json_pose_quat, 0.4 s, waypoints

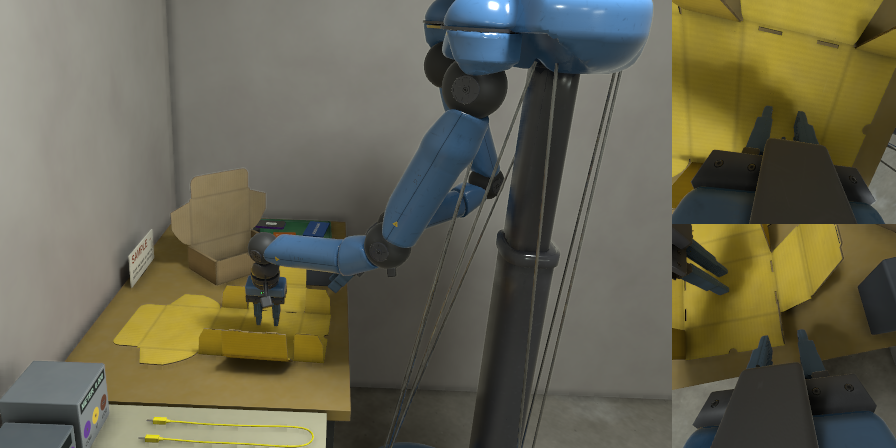R 327 -147 96, 62 0 -78, 0 -100 0, 39. L 489 -26 41, 0 -24 -97, -100 0 1, 33. Base. Camera 264 1313 798, 4 -94 -34, -100 -6 4
{"right": {"position": [0.327, -0.147, 0.096], "rotation": [0.001, 0.944, 0.002, 0.331], "gripper": 0.039}, "left": {"position": [0.489, -0.026, 0.041], "rotation": [0.087, 0.703, -0.701, 0.083], "gripper": 0.033}, "base": [0.000, 0.000, 0.000]}

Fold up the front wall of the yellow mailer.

{"right": {"position": [0.368, -0.145, 0.046], "rotation": [0.000, 0.943, -0.001, 0.334]}, "left": {"position": [0.491, -0.024, 0.006], "rotation": [0.088, 0.700, -0.704, 0.088]}}
